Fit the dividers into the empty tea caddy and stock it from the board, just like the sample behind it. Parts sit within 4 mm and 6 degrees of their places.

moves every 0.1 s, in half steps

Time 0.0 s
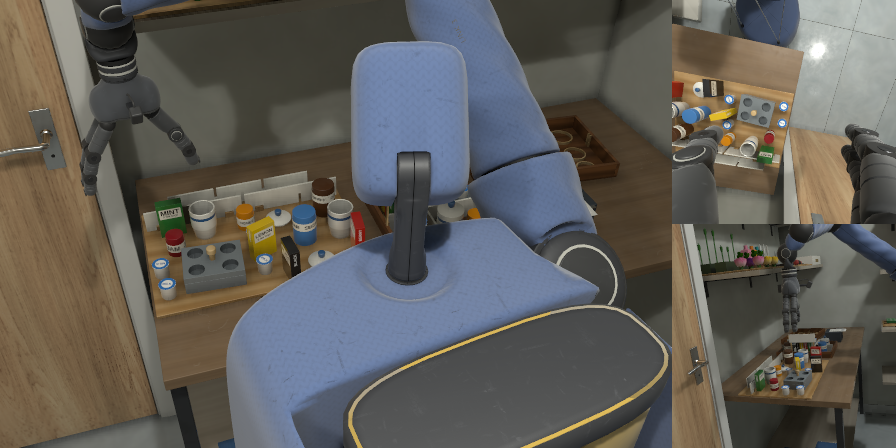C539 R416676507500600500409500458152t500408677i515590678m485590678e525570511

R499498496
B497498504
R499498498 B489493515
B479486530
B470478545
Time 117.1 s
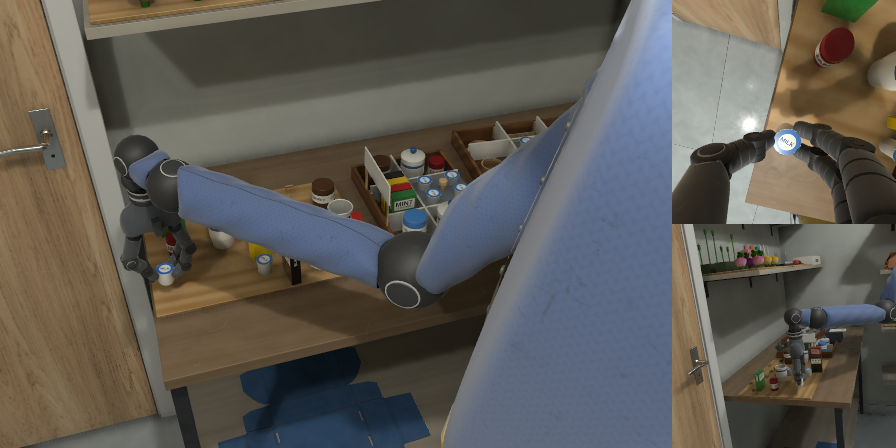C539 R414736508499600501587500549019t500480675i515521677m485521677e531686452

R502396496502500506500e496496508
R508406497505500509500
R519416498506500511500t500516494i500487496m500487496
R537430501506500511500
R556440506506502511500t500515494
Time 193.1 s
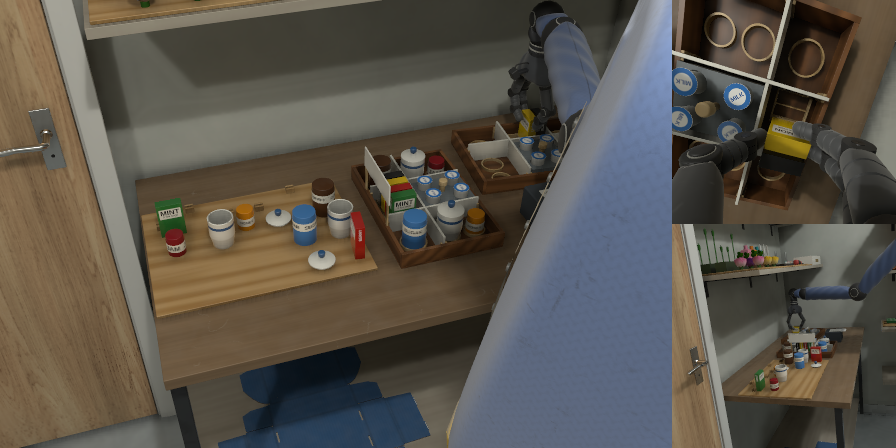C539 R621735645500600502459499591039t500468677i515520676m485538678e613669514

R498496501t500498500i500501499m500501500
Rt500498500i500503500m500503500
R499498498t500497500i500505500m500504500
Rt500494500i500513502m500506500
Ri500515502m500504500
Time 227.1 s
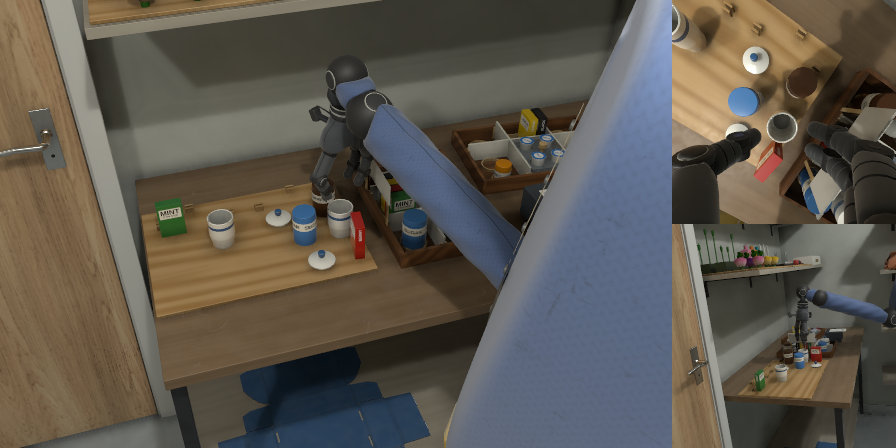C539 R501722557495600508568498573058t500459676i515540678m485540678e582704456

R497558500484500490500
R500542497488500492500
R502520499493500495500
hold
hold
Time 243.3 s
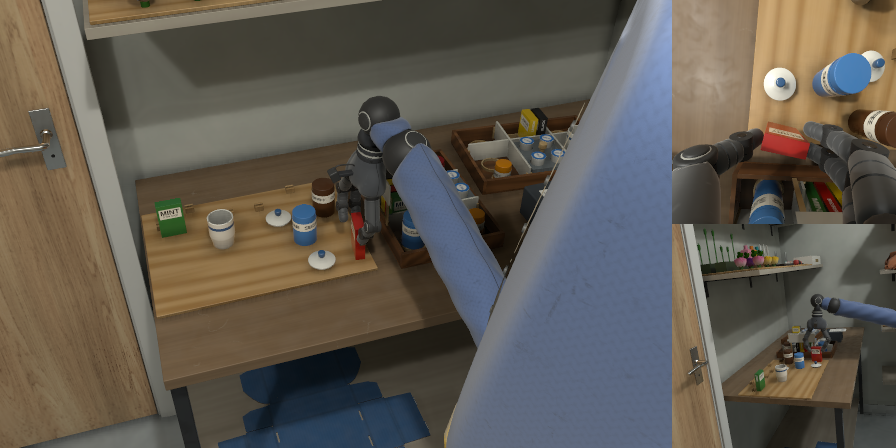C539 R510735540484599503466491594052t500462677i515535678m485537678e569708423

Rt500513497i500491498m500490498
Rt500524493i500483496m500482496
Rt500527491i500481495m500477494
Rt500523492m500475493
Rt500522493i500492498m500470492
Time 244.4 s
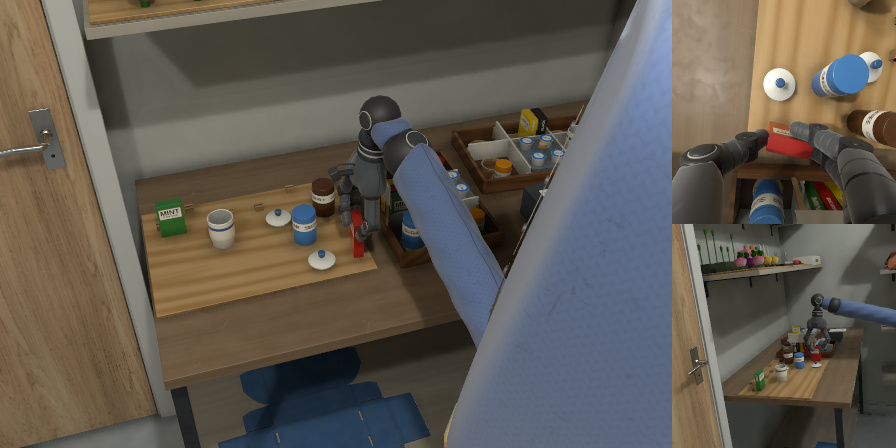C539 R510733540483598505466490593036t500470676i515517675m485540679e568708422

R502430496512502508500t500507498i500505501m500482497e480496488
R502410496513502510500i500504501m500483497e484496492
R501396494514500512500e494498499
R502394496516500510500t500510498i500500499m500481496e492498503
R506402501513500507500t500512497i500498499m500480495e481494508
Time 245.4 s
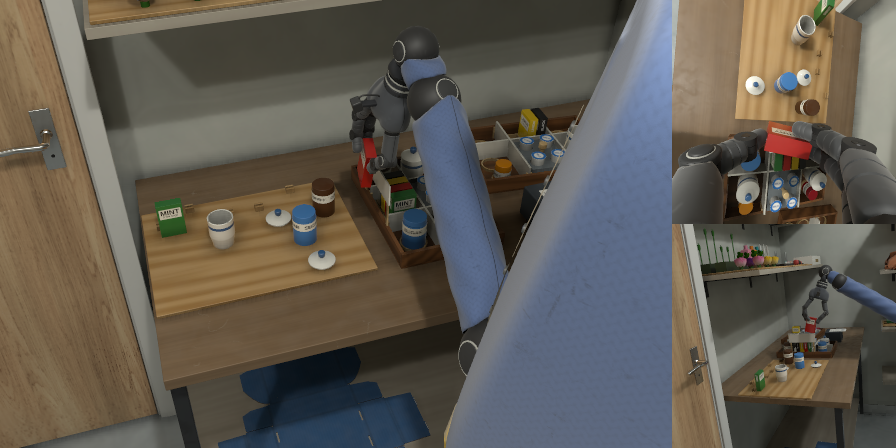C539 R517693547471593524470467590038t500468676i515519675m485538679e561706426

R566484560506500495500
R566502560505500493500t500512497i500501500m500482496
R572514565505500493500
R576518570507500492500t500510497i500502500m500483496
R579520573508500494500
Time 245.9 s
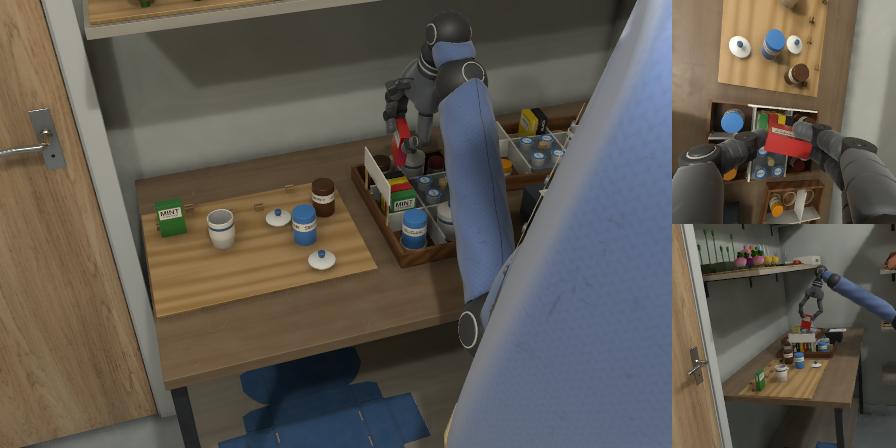C539 R536694565476593528468465588039t500468676i515520675m485538679e564705438

R579522573511502494500m500481496
R579522573513502494500t500512497i500499500m500480495
R580522572513500494500t500514497i500498500m500479495
R580520572513500494500t500514496
R579520573511502494500
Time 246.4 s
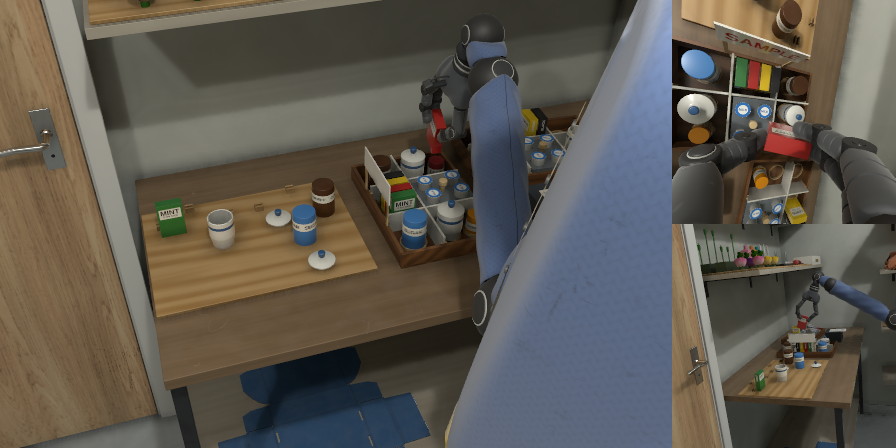C539 R556701585480591536466459585039t500468677i515520675m485538679e570704447

R579522573509502493500t500512497m500482496
R580522575507500492500t500511497i500501500m500483496
R580522575507500492500t500510497
R580520575504502492500i500502501
R580520575501500492500t500510498
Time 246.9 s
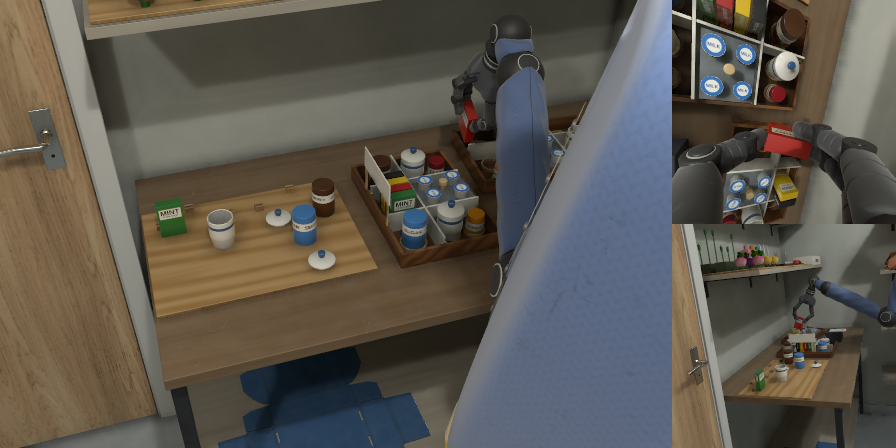C539 R577708605485590540464457583039t500467676i515520675m485538679e579702460

R580520575497500492500t500511497m500481495
R578520576489500493500i500500499
R578518576481500492500
R579518577477498493500
R578518576475498494500t500513497i500499500m500481496
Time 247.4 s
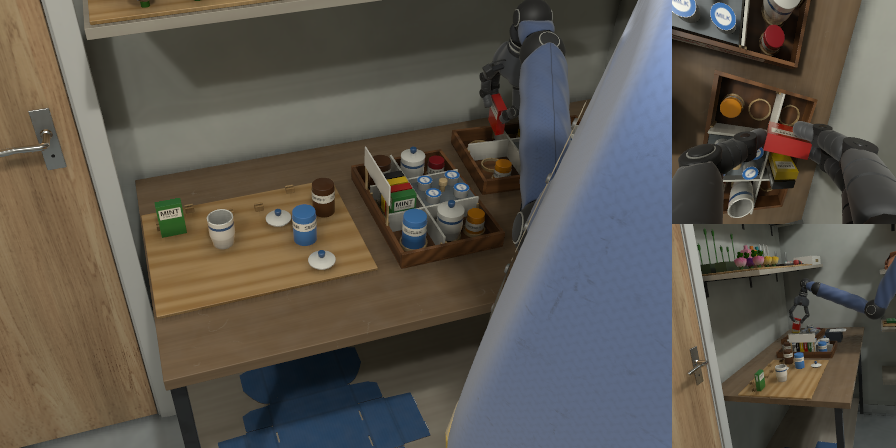C539 R598715626491596527460471587039t500467677i515521675m485538679e591692484

R572514571481498495500t500514496i500498500m500480495
R566512560488498497500
R552518546494500499500
R538526531499500498500m500482496
R518538516t500513497i500501500
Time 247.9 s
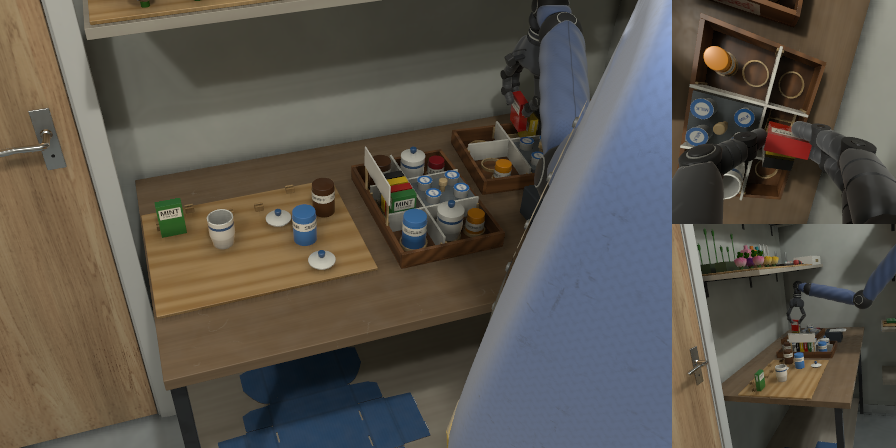C539 R613721641492599515459483590038t500467677i515519675m485538679e602680503

R507546505502500499500
R502542499
R500530497t500511497m500483496
R499514496
Ri500501501m500481496
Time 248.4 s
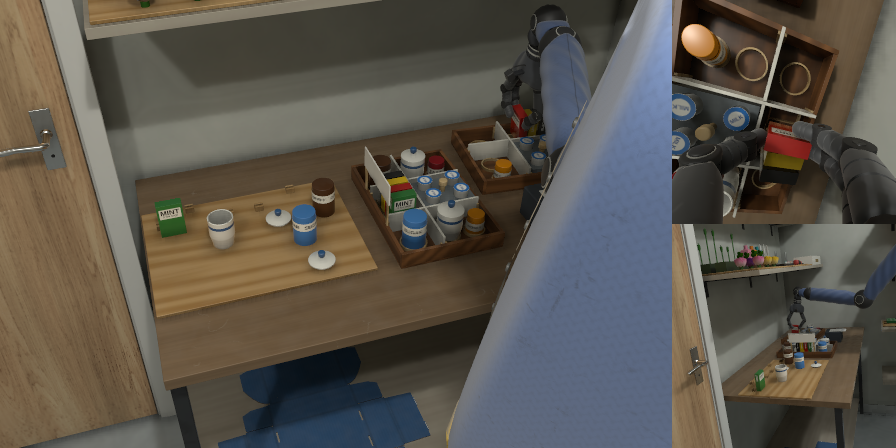C539 R614731642493599516459483590039t500467677i515520675m485538679e604680502

hold
hold
hold
R501498504496500501500m500483496
R502498509491500502500
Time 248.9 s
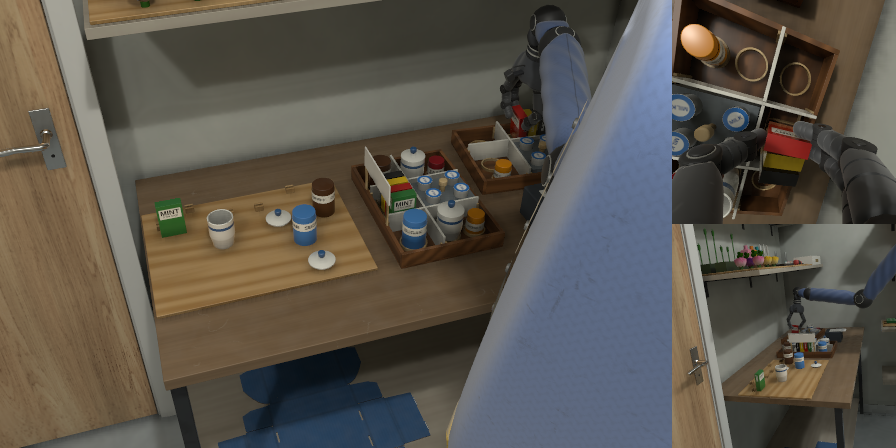C539 R614731643493599514459484590039t500467677i515521676m485538679e605680503

R501498507
R499504498
R498502494
R497498492
R495496494
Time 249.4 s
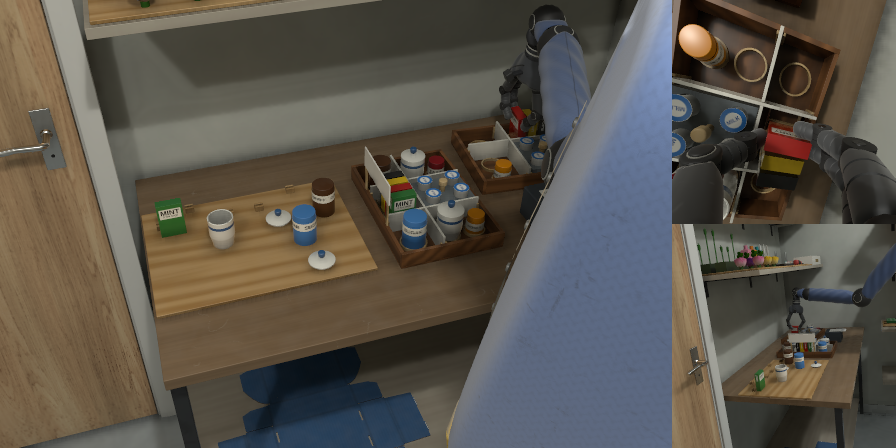C539 R614733643492599512459486590039t500467677i515521676m485538679e605678505

R498498494
R501500494498500501500
R503502498497500502500
R504500502494500505500
R507500505493500508500
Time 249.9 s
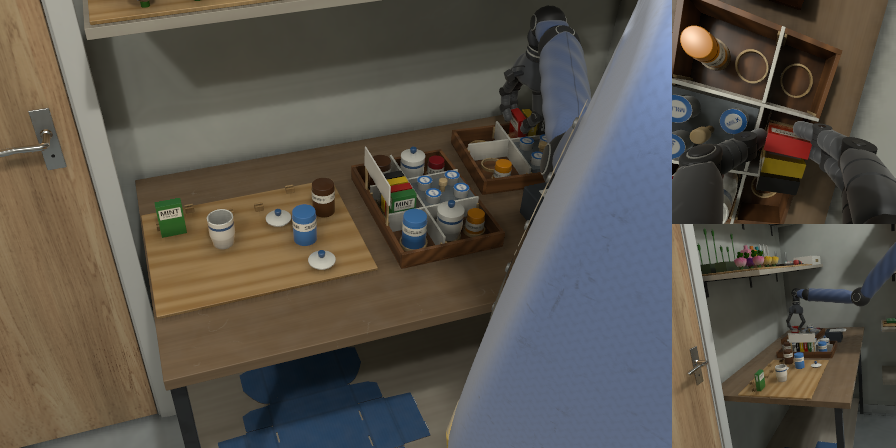C539 R614734643491599509459487590040t500467677i515521676m485538679e605676506

R509500505492500509500
R509500505492500512500
R508498504493500508500
R504498499
R500500497
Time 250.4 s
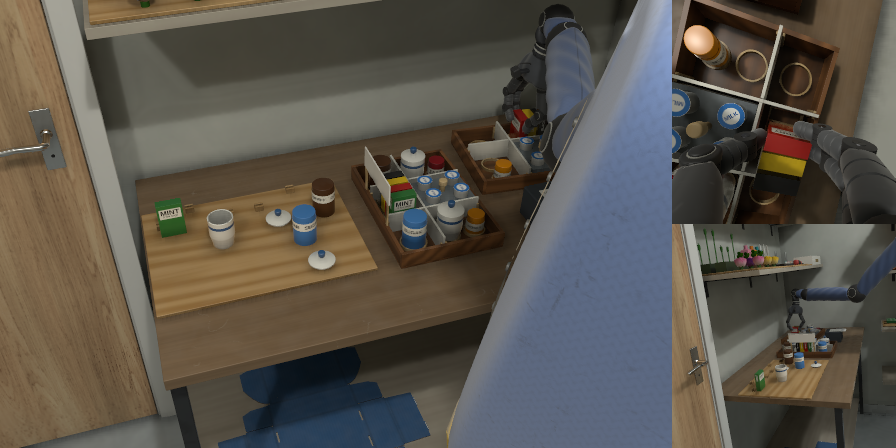C539 R616735644484599503460490591039t500467677i515521676m485538679e605670513

R499502496
R500500497
hold
hold
R497498500t500505499m500491499
R497498502t500501500m500499500
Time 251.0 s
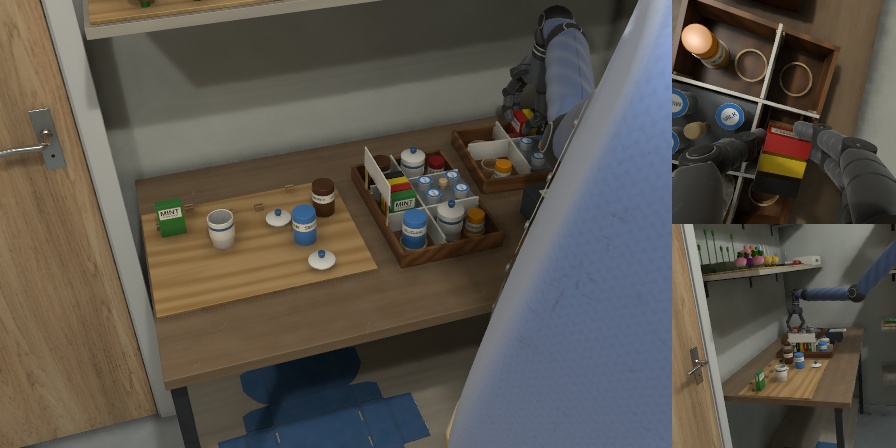C539 R616736644484599504460490591040t500467677i515521676m485538679e605670513

Rt500499500i500502500m500502500
Rt500498500i500503500m500503500
Rt500497500i500505500m500504500
R500494497501500502500t500494500i500512501m500506500
Rt500494499i500514501m500503499
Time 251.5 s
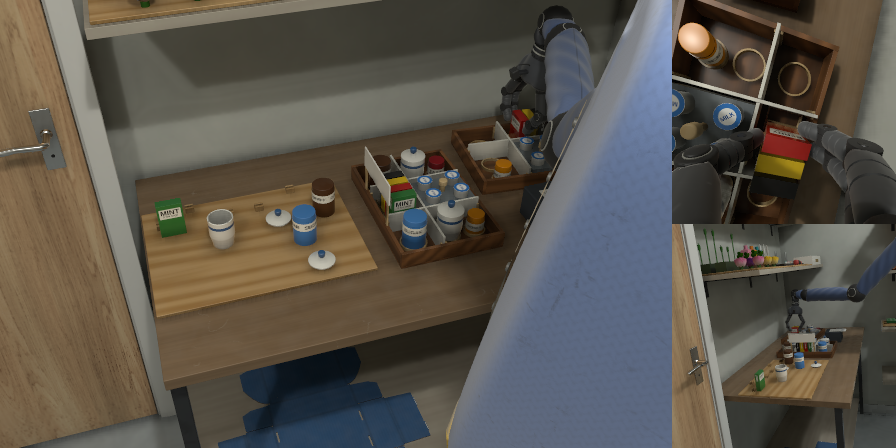C539 R615736645483599504460490591053t500461677i515529677m485544679e605670513

Rt500497499i500511501m500499499
Rt500499500i500507501m500495500
Rm500496500
R500494497m500497500
R499478496
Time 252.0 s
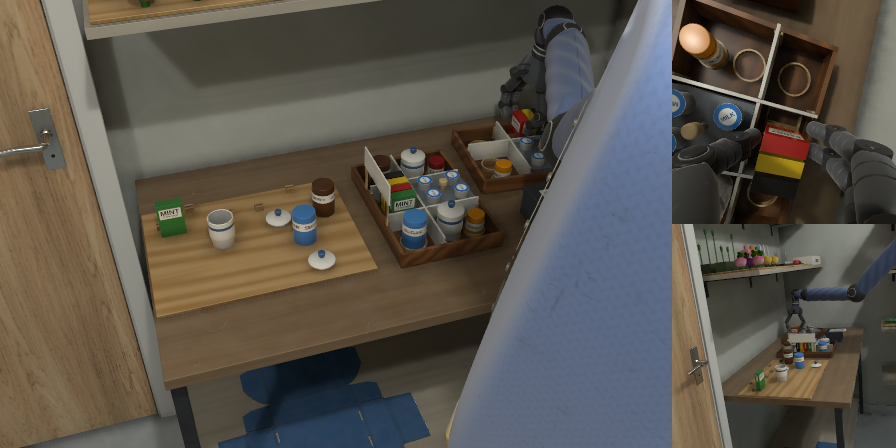C539 R615736645483599504460490591058t500459677i515538678m485540678e605670513

R495458494t500501500
R484446487
R473446478
R455458466t500504500i500497500m500497500
R442470456497500500500t500502500i500499500m500498500
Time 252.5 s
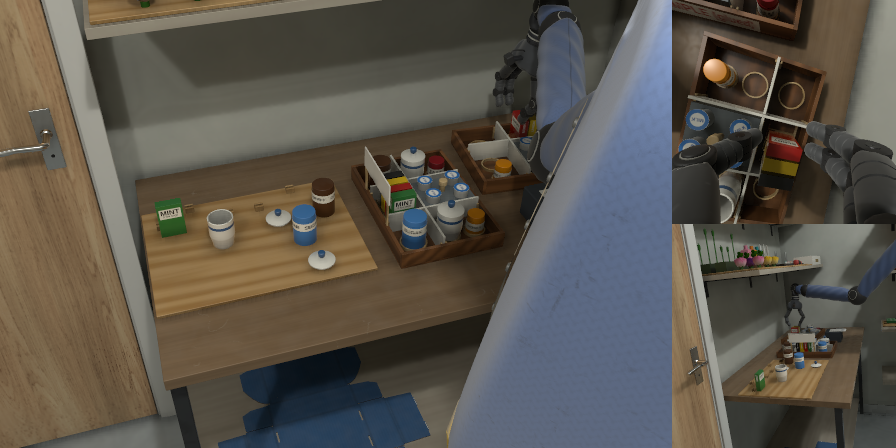C539 R608724640483599504460489591054t500461677i515538678m485538678e599673510

R428476448496500498500t500505499i500496500m500496499
R417476441496500498500t500499500i500501500m500499500
R409476434498500497500t500499500i500501500
R408476433m500501500
R408476433506500498500
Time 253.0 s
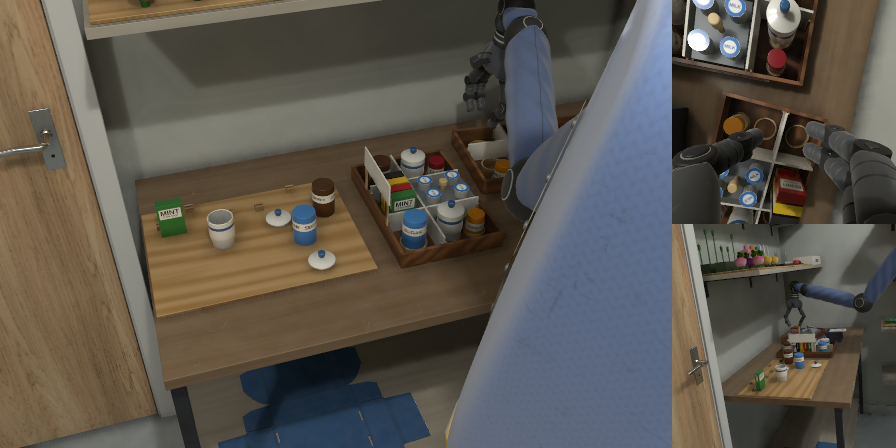C539 R586718624486599504460491591053t500462676i515537678m485537678e587683497

R410476431514500499500
R411478430524500501500
R412476432532502505500
R411478430533502507500
R410478431529502508500
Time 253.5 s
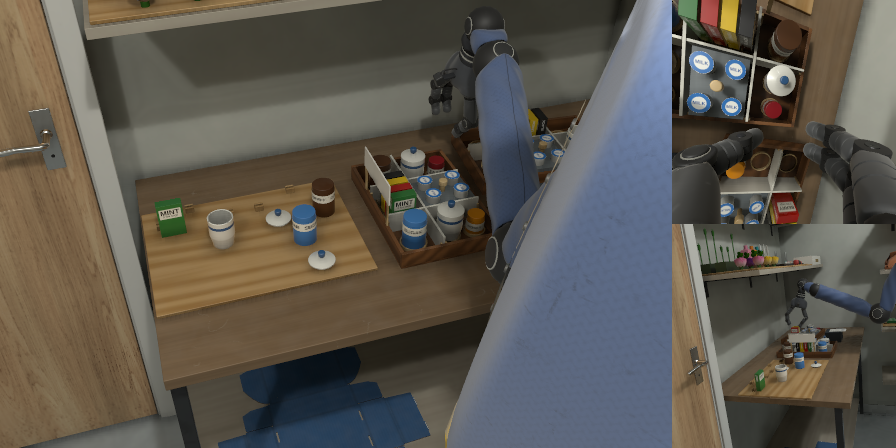C539 R563713607484595528462468587054t500461676i515538678m485537678e577697471

R410480431522500508500
R411478433516500508500
R409478434511498507500
R409478434505498506500
R409476434e481506467
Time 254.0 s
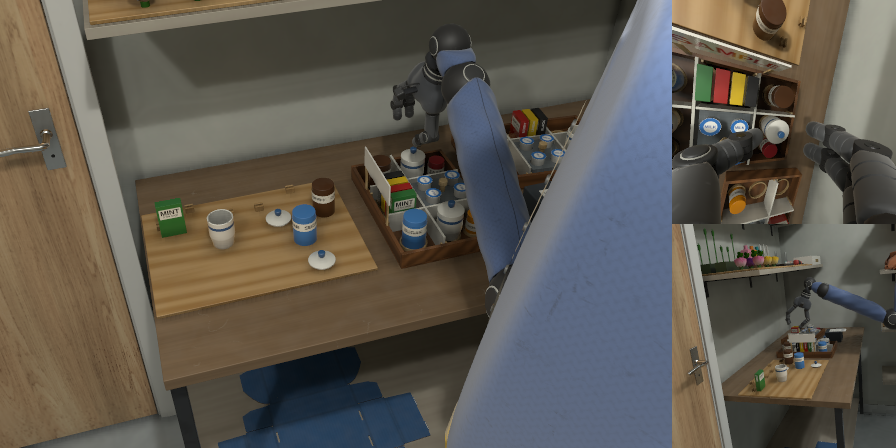C539 R539707591479590538464457583054t500461676i515538678m485537678e575704451

R409476434498498504500e484504474
R409474434497498505500e485502478
R409474434e485500484
R412476434497498502500e486500488
R413482436495498504500e485500491
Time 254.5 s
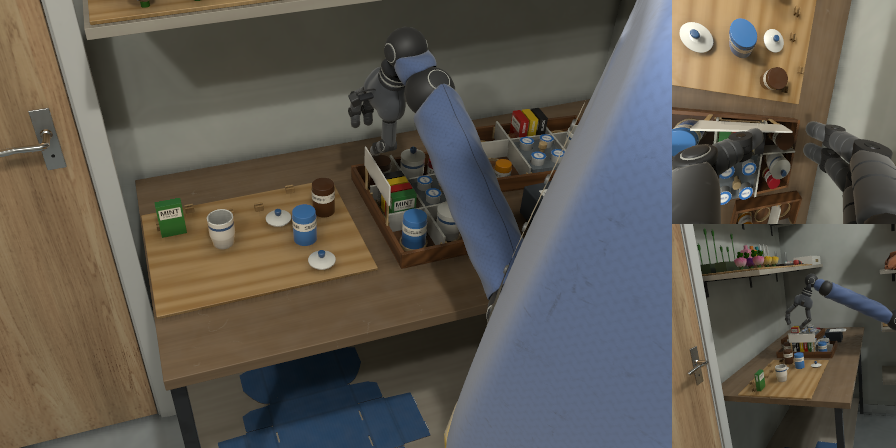C539 R515702574477590536464457583054t500461676i515538678m485537678e575706446

R412492437492498503500e484498492
R409502437490498500500e483496498
R409514437488498497500e479494506
R412522437485498494500e470492511
R418532442478498489500e459486520
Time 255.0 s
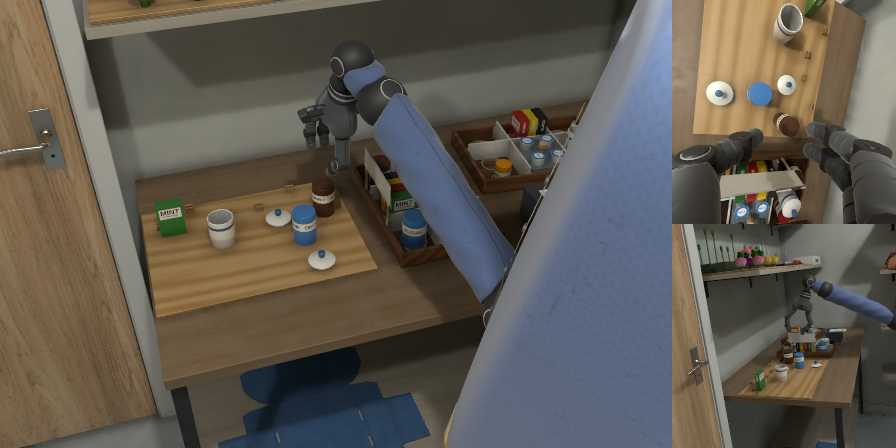C539 R492705558480594527462467587054t500461676i515538678m485537678e573705447

R429538452475500484500e450480527
R447544465475500484500e453480525
R466552476479500486500e462484520
R483560488480498485500
R493562495480498485500
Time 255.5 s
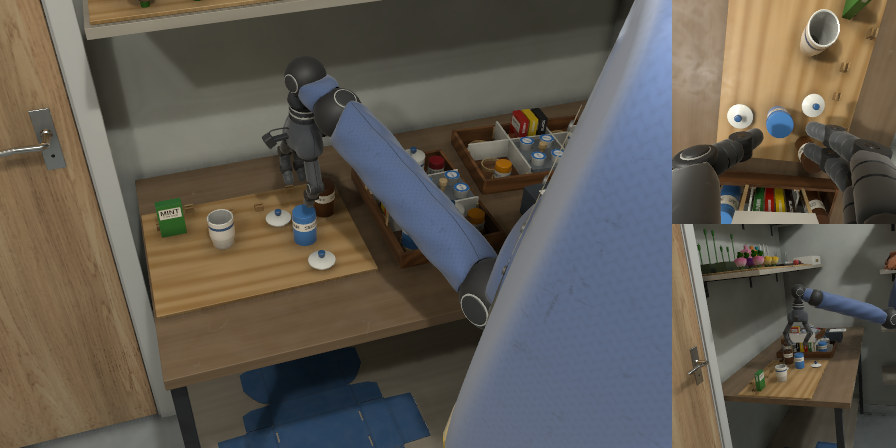C539 R482720551494600507459491591054t500461676i515538678m485537678e565701452

R500554500484500487500
R502542499490500490500
R502522499
R500504497497500500500
hold
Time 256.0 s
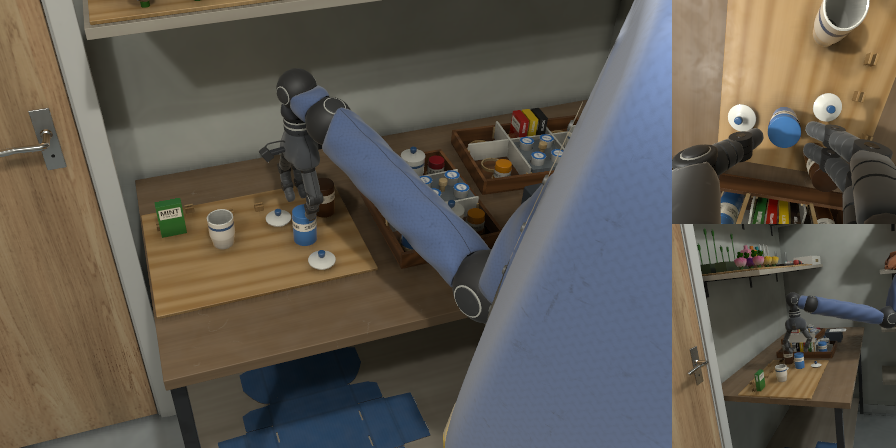C539 R482728551500600499459500591054t500461676i515538678m485537678e562700455

hold
R500502497
R500510497
R500520497
R500528497
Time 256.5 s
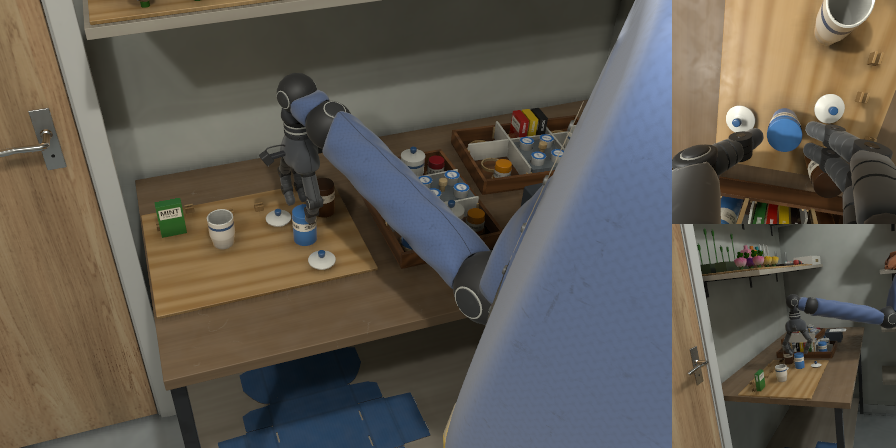C539 R482731551500600499459500591054t500461676i515538678m485537678e562700455

R500532497
R500530497503500500500
R500524497
R500518497
R500508497
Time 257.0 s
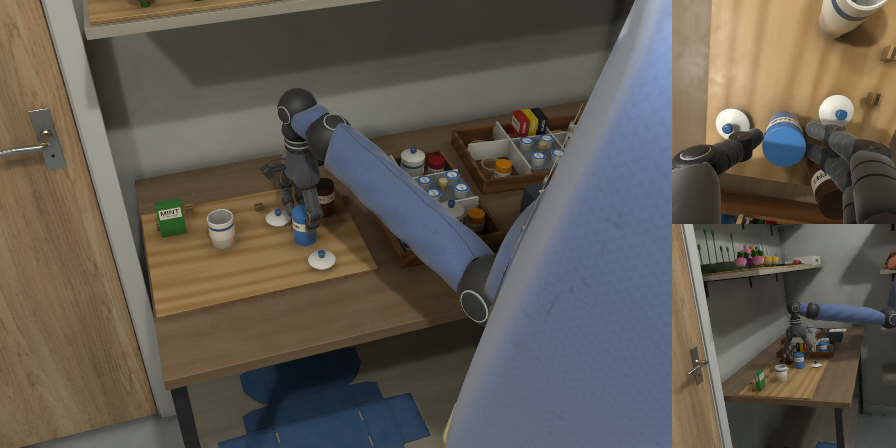C539 R482738551500600500459500591054t500461676i515538678m485537678e565701454

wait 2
Rt500505500i500496500m500496500
hold
Rt500505500i500496500m500496500
Rt500499500i500496500m500496500
Rt500501500i500500501m500500501
Rt500511498i500494499m500493499
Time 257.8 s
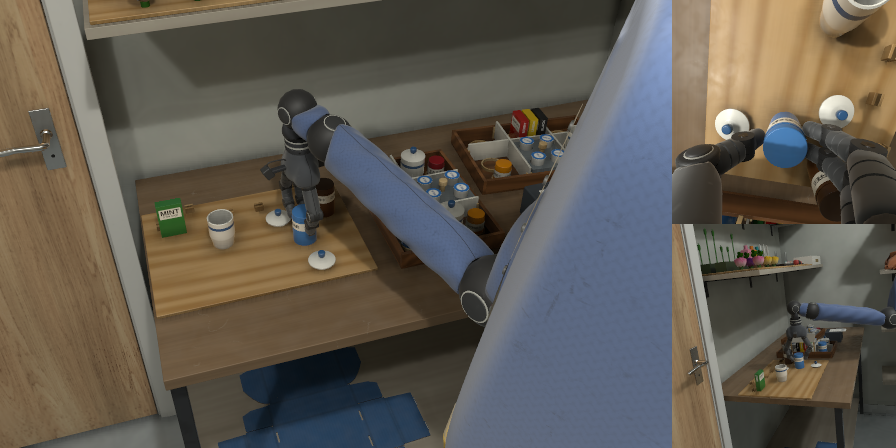C539 R482739551500600500459499591047t500464677i515533678m485534678e565701454

Rt500522493i500487496m500486496
Rt500527490i500480494m500480494
Rt500523492i500481495m500481495
Rm500480495
Rm500481495
Rt500521493i500482495
Rm500482495
R500486497501500502500
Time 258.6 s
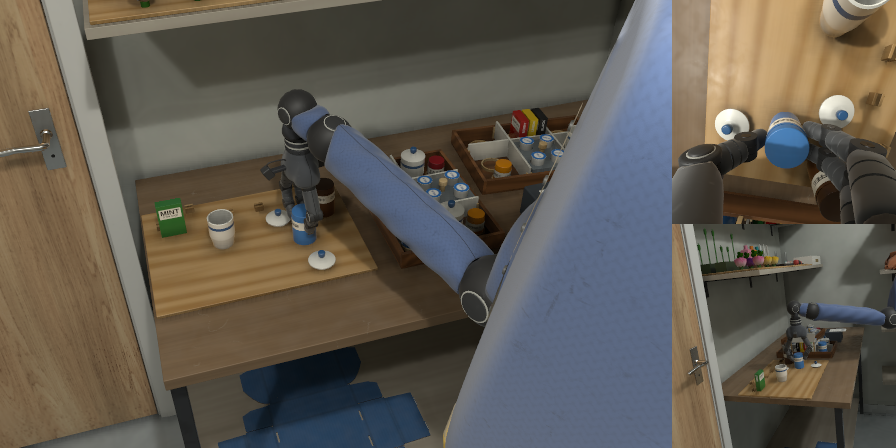C539 R482739551500600500459499591042t500468676i515533678m485533678e565701454

R500468497505500503500t500520494i500483496
R502444496510500510500
R503422495518500516500
R503410495522500518500
R505412496522500518500
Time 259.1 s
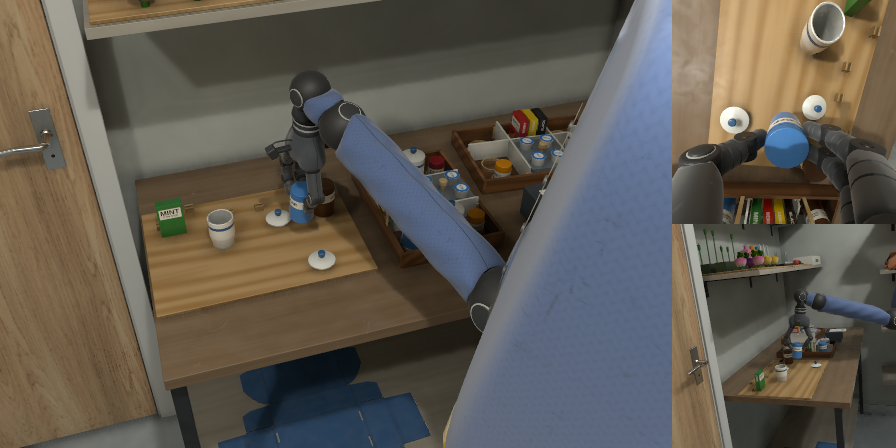C539 R482722551488598514460482590042t500468676i515532678m485533678e568703449

R508424507521500517500t500519494i500484496m500483496
R512438521520500515500
R522448541521498514500
R534452562526496513500
R544458578530492512500
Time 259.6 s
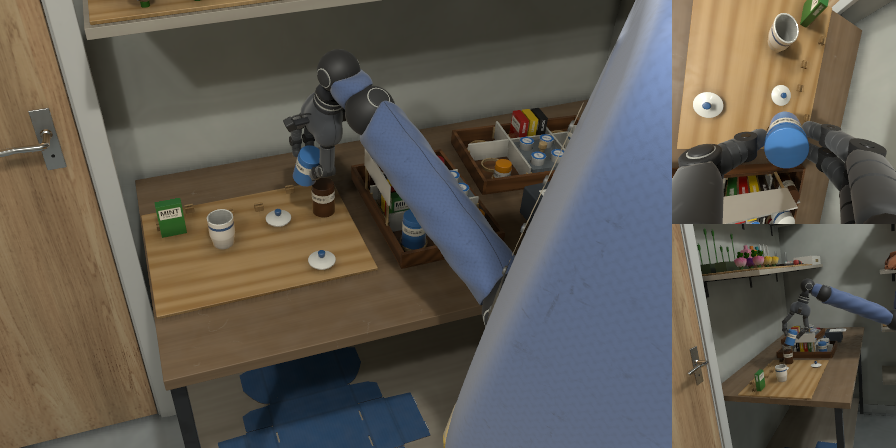C539 R487707562475591533462460583042t500468676i515532678m485533678e573705447

R548466587530490509500
R551476590527490502500i500485496m500484496
R554482590522490495500t500518495
R557490590517488492500
R558500589511488488500
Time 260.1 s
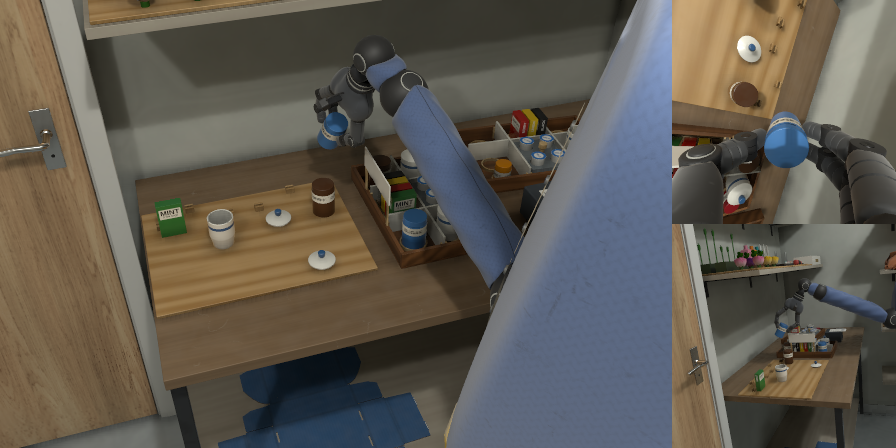C539 R501703587472584546453446569042t500468676i515532678m485533678e577704453

R560508585509490485500
R566514583508490484500
R573516580503490485500
R577514577499488483500
R577514571495488481500
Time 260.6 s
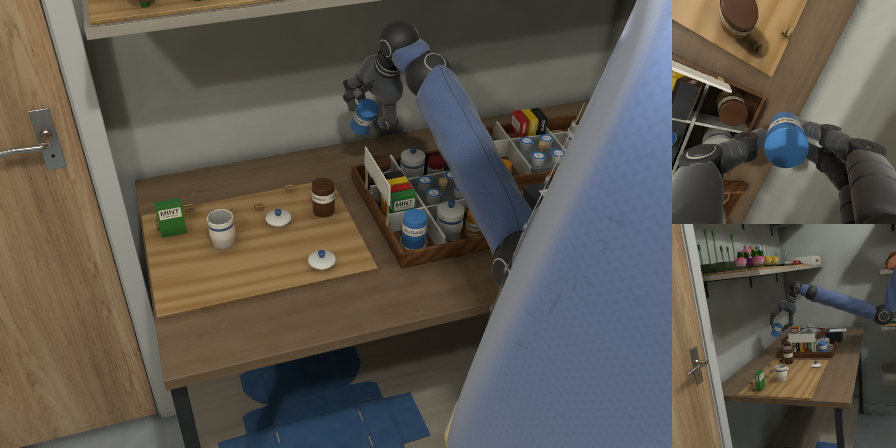C539 R519708609480587546438453563042t500468676i515532678m485533678e580700467

R582514568489488480500
R588514563487488480500
R592514557482488481500
R595514552479488481500
R596510547475486481500
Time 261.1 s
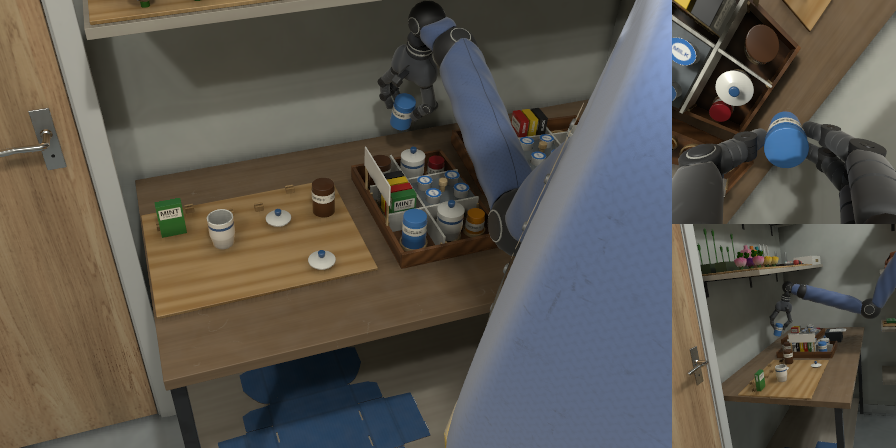C539 R543714625491595530424474560042t500468676i515532678m485533678e580691484

R596510541471486482500
R593510536468486485500
R593512533468488489500
R599512531474488493500t500517495i500486497m500485496
R605512526482486494500
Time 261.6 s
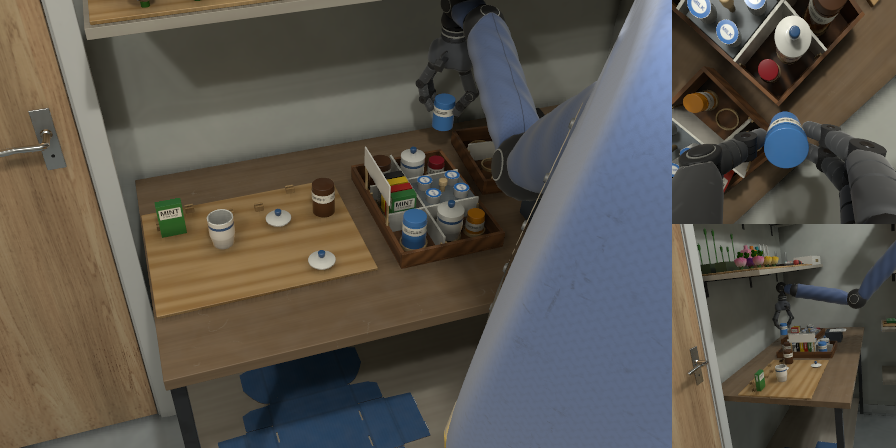C539 R568719634498600503416497554042t500468676i515532678m485533678e583676505

R607512522492486496500
R599518521496488498500
R586532518
R566544512502496499500
R545550505
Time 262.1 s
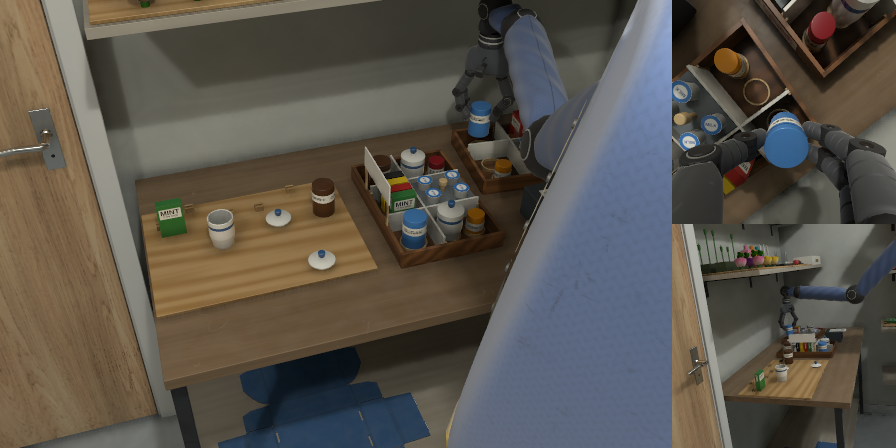C539 R590728640499600500412499547042t500468676i515532678m485533678e596671512

R526546500
R512534498
R502520496
Ri500487497
hold
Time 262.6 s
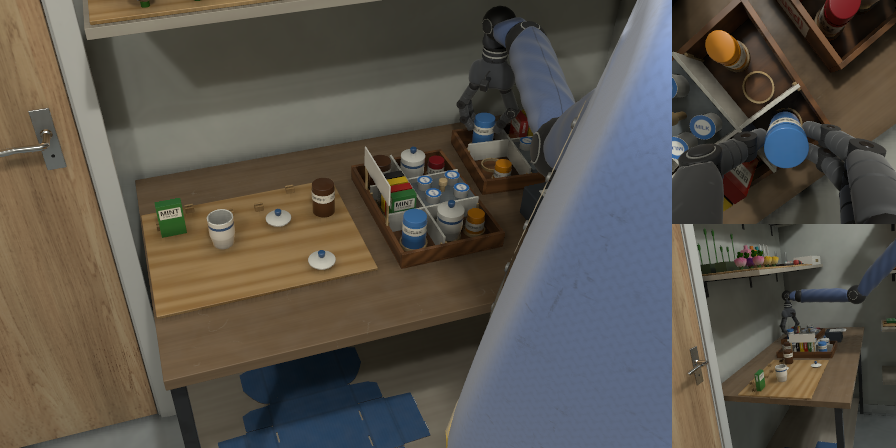C539 R593735640500600500412499547042t500468676i515532678m485533678e601672511

R500494497
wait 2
R498496497501500502500
R496500498
R498504497
R500504497
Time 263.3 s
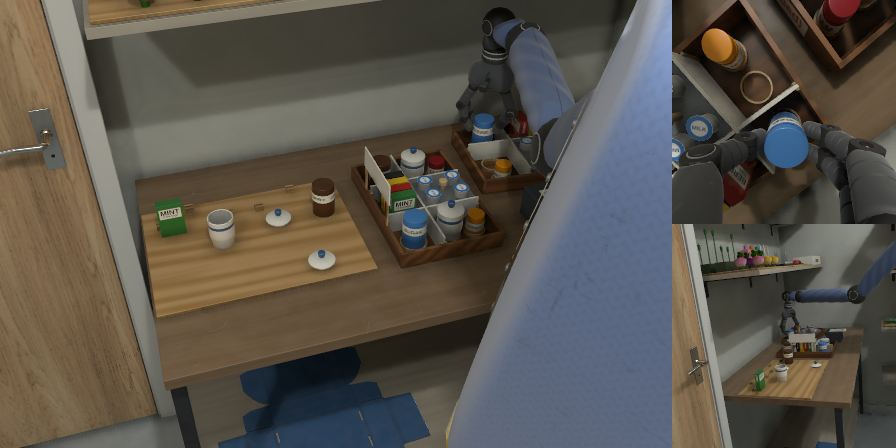C539 R592736640499600501412499547042t500468676i515532678m485533678e601672511

R500506497
R500506497
R499506496
R499502496
hold
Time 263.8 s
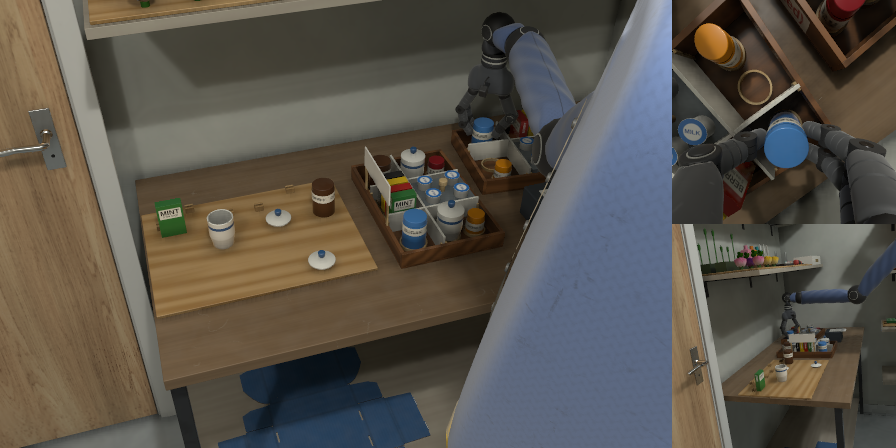C539 R592739640499600501412499547042t500468676i515532678m485533678e601672511

R500496497
hold
hold
Rt500509498i500493499m500492498
Rt500500499i500499500m500499500
Rt500499500i500501500m500501500
Rt500498500i500503500m500503500
Rt500497500i500504500m500504500
hold
Rt500497500m500501500
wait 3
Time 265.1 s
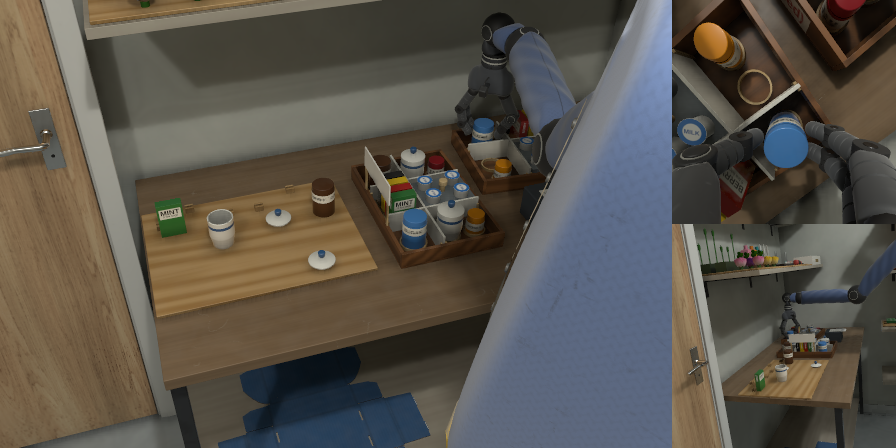C539 R592739640499600501412499547053t500462676i515537678m485537678e602672511

R500476497
R499456496
R488438492
R474434487t500496500i500504500m500504500
R455436479500498500500
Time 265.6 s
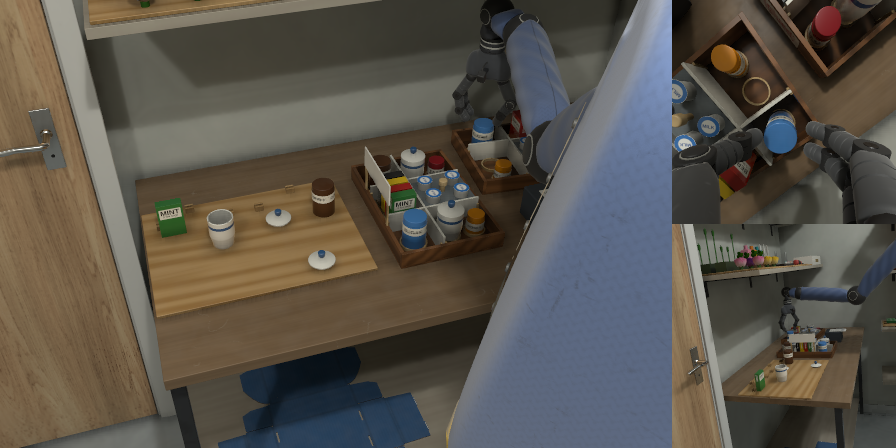C539 R589727639499600502412498547057t500460676i515539678m485539678e597673510

R441444470500496500500
R420460461497492500500
R407472457497488500500t500499500
R399486453499484498500
R397492451500482500500e447506481
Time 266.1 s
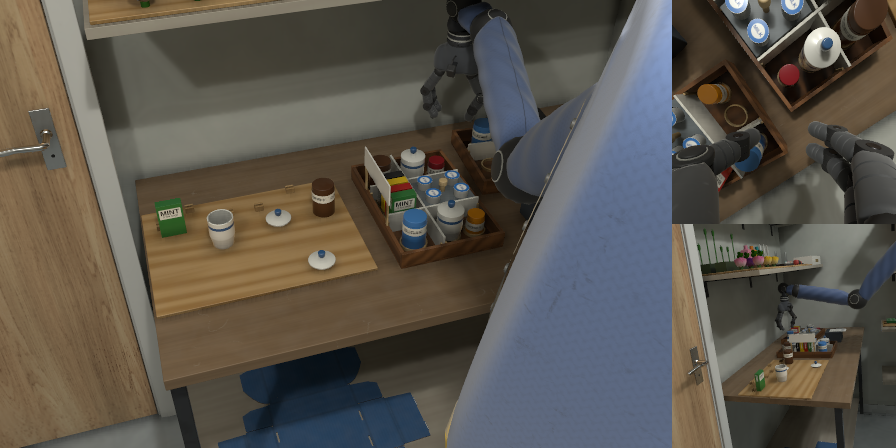C539 R567720629499600501407499538061t500458676i515541678m485541678e583677504

R397494451500482500500
R397494451498482501500
R397494451497482500500
R397494451498482501500
R397494451500484500500
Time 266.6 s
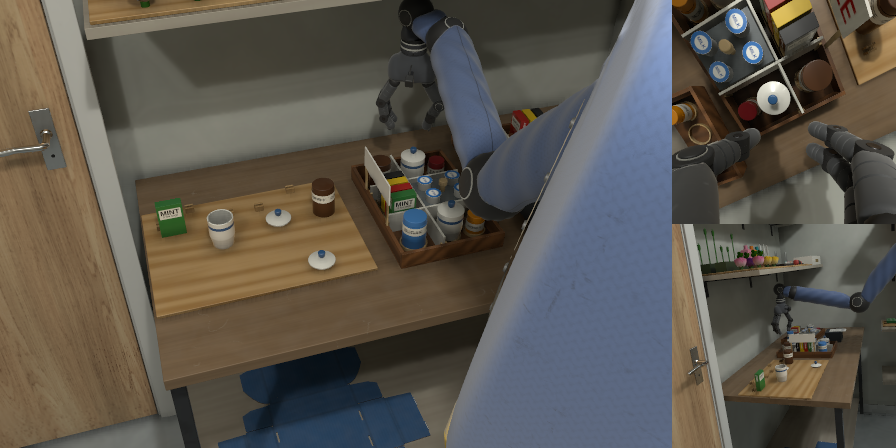C539 R540719616499600501403499522061t500458676i515541678m485541678e568680496

R399494450500484500500
R397494451498482501500
R397494451498482501500
R397494451500482500500
R397494451500484500500
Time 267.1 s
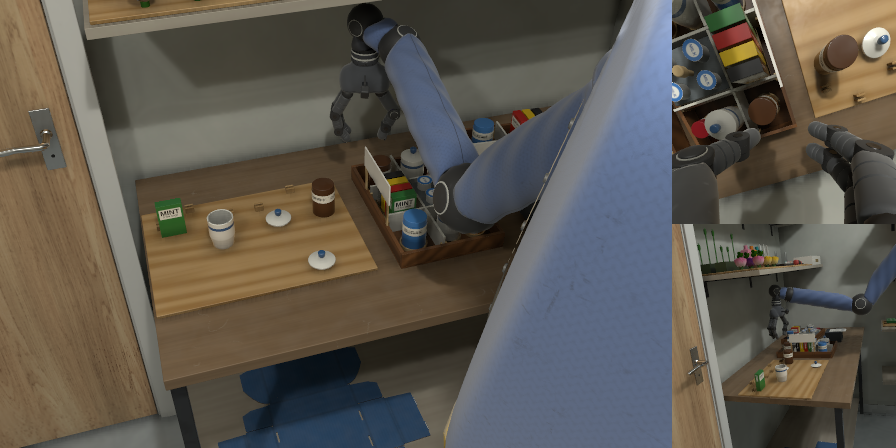C539 R513719604500600501400500507061t500458676i515541678m485541678e557681488

R399492453498484501500
R397492451498482501500
R397492451500482500500
R397494451501482502500
R399494450500484503500
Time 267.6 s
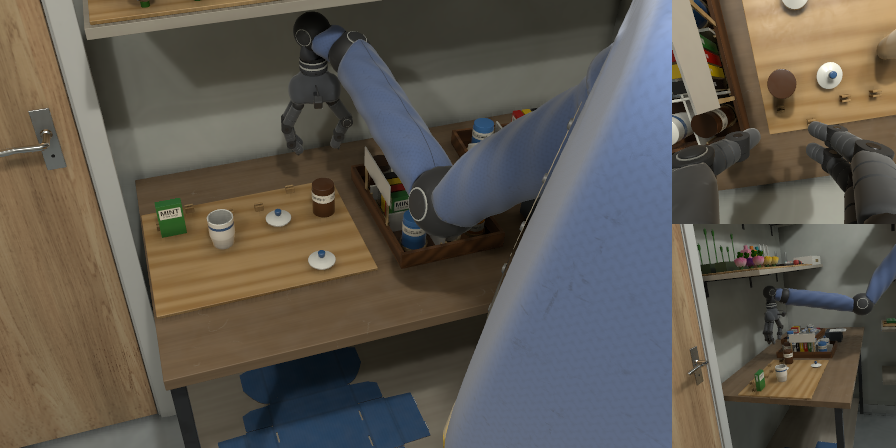C539 R486718592500600501400500491061t500458676i515541678m485541678e546679484

R399494450498484501500
R397492451500482500500
R399494453500482500500
R399494450501484502500
R396492450500484503500
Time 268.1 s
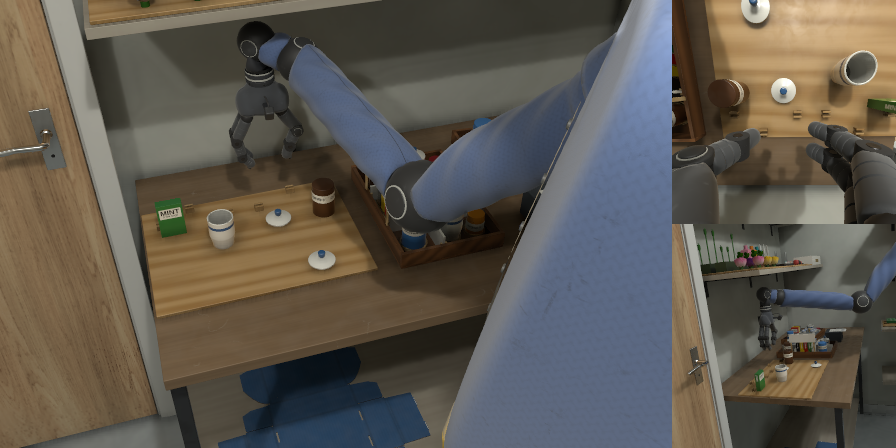C539 R459717580500600500403500476061t500458676i515541678m485541678e536674481

R397492451500482503500
R400492452498482501500
R399494450500484500500
R397494451501484502500
R400492452501484502500
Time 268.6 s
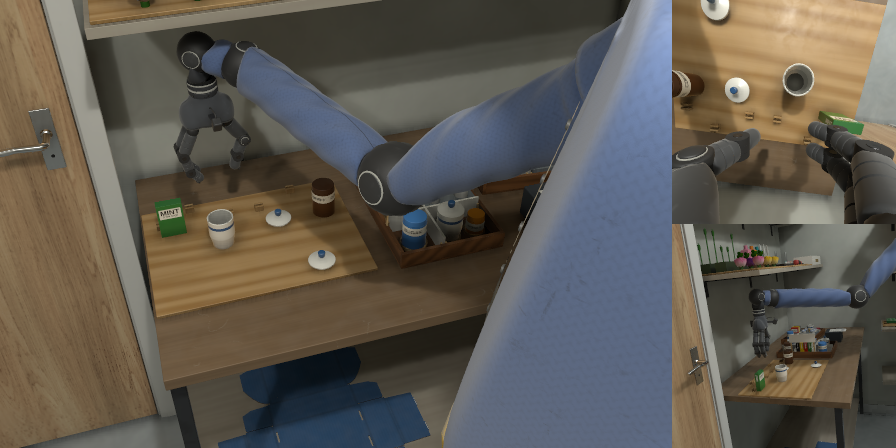C539 R432717568501600500408501461061t500458676i515541678m485541678e525666482

R404492453500486503500e455442520
R415496458500490503500
R429504465500494503500
R444520471500496503500
R457532478
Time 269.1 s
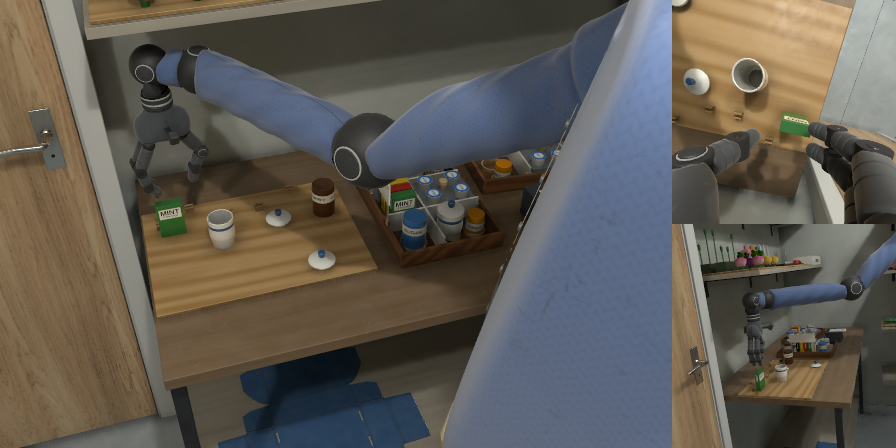C539 R412720559501600500411501455061t500458676i515541678m485541678e515654485

R475538484
R488534492
R498520497
hold
hold
